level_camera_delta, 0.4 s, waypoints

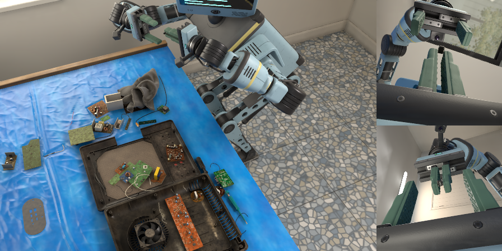R -105 812 1139, 68 -13 -72, 15 99 -4, 62. L -58 802 1125, -70 14 70, -14 -99 5, 7. Camera 1188, 1 75 66, 100 -1 0

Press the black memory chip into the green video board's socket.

R515496488499500500455 L500500500500500500497
